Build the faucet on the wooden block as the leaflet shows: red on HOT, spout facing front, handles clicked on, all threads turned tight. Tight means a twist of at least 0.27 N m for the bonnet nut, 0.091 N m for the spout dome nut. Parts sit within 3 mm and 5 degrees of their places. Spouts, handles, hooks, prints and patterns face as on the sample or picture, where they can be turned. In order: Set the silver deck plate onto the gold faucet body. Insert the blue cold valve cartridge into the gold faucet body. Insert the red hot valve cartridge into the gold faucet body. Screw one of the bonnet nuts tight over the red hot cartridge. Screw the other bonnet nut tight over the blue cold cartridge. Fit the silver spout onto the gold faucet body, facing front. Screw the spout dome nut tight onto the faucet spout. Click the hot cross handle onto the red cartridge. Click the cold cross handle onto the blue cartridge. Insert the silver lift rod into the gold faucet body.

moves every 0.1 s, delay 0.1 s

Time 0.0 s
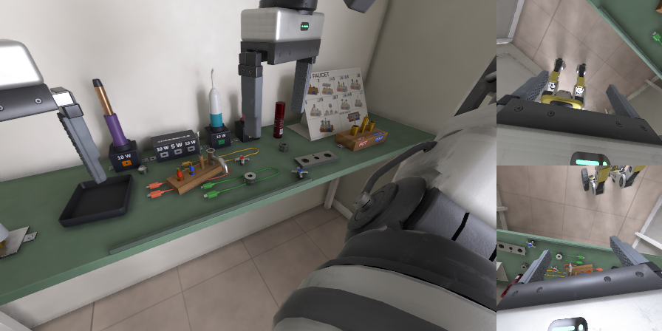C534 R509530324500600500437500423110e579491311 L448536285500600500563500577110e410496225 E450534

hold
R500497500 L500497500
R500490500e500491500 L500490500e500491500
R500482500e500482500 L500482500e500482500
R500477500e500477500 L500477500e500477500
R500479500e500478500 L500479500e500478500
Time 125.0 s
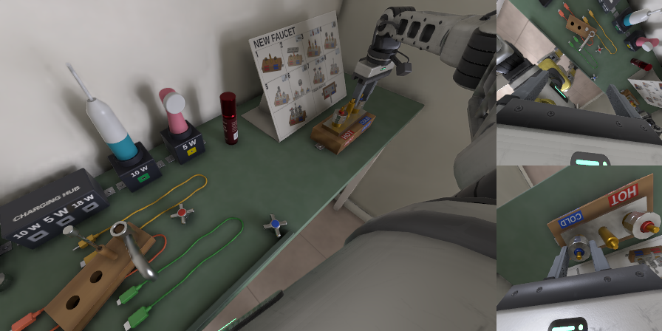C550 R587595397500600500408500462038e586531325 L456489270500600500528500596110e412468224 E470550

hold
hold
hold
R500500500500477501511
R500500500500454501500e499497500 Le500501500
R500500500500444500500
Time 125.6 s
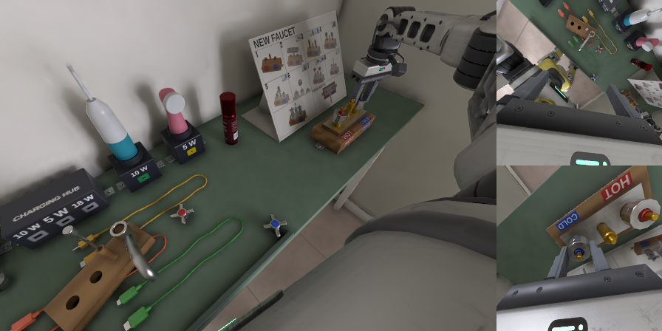C550 R587595397500600500422500438049e586530325 L456489270500600500528500596110e412468224 E470550

R500499500500444500500
R500500499499443500500
R501500499500443500500
R500500500500443500500
R501500500500444500500
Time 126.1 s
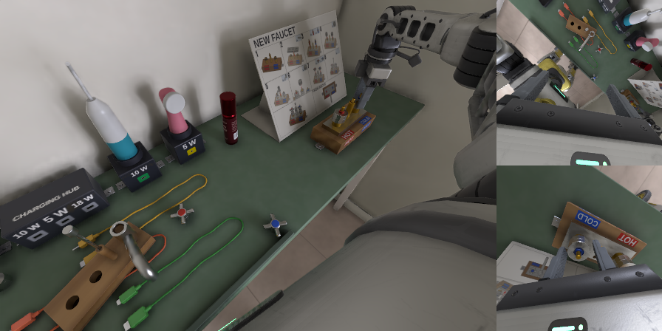C550 R587595396500600500515500401049e586530325 L456489270500600500528500596110e413468224 E470550

R500501500500444500500
R500500500500444501500
R500500500500443501500
R500500500500443500500
R500500500500443500500
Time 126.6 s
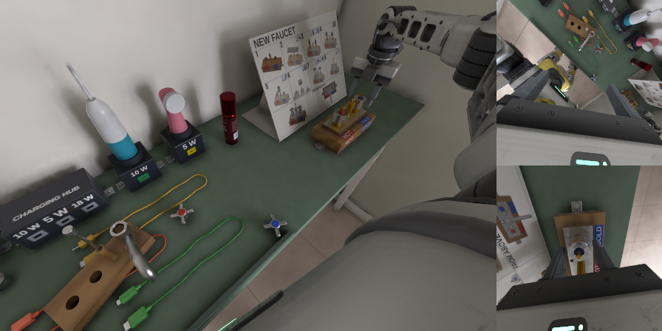C550 R587595396500600500588500453049e586531325 L456489270500600500528500596110e413468224 E470550

R500500500500443500500
R500500500500444501500
R500500500500444501500e500498501
R500500500500443500500
R500500501500451500500
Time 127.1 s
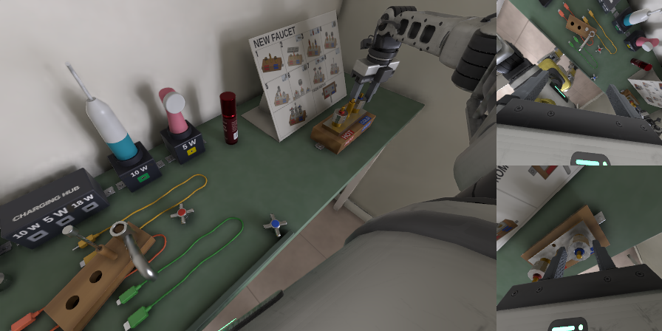C550 R587595396500600500585500552049e586531325 L456489270500600500528500596110e412468224 E470550

R500500500500490500500
R500500500500531500460
R500500500500552500460
R500500500500557500461
R500500500500557500500
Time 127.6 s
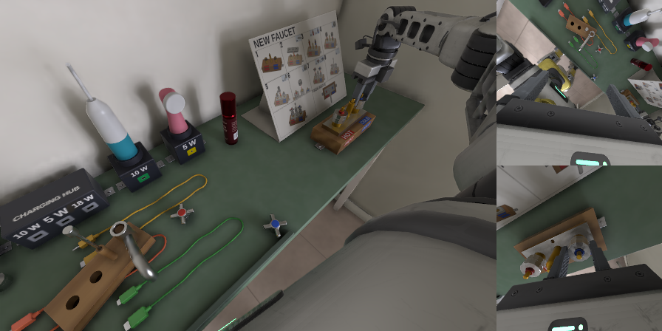C550 R587595397500600500595500532039e586531325 L456489270500600500528500596110e412468224 E470550

R500500500500557500500
R500500500500557499500
R500500500500557499500e500496500 Le500501500
R500500500500556499500
R500500500500556499500
